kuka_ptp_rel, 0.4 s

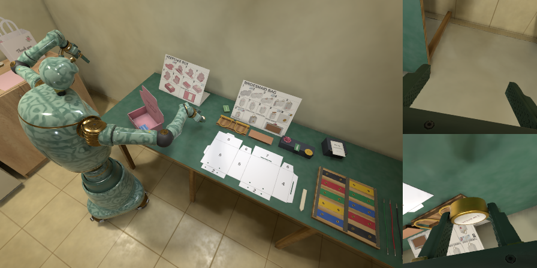R joints 85 52 -89 78 67 -60 72, 679 -395 116, 63 -15 -76, 24 97 1, 49. L joints 102 100 -65 120 127 -113 69, 387 497 334, 43 9 -90, -20 98 0, 104. Torso joints 303. Base. Camera -58 -972 1109, 49 38 -78, 65 -76 3

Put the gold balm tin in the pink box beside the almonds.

R: PTP_REL {A1 -1.05, A2 11.41, A3 0.41, A4 23.91, A5 -3.76, A6 -9.47, A7 14.27}
R: GRIP(46.8)
L: PTP_REL {A1 -0.02, A2 0.01, A3 -0.06, A4 -0.01, A5 -0.07, A6 0.09, A7 -0.06}
